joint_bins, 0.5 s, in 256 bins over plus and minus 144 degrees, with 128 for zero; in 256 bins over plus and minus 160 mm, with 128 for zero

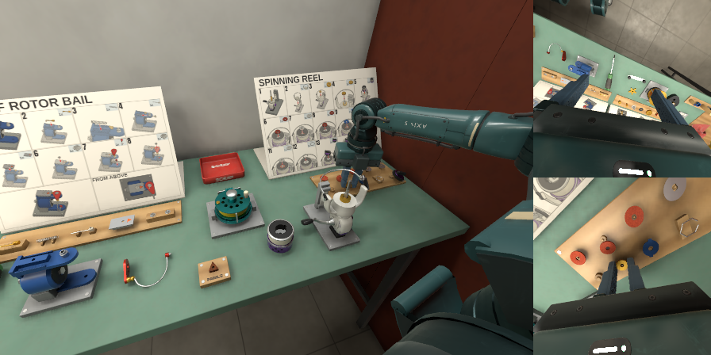R joints 97 77 -106 88 -88 80 42, 433 -494 26, 0 0 -100, -53 -85 0, 19. L joints -9 132 29 91 133 -102 20, 379 365 354, 0 0 -100, 0 100 0, 110. Torso joints 303. Base. Head -29 38. Camera 105 -42 444, 69 -38 -62, -48 -88 0

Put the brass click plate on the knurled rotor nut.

131 129 130 131 128 133 130 23 128 128 128 128 128 128 128 255 128 128 128 128 128 128
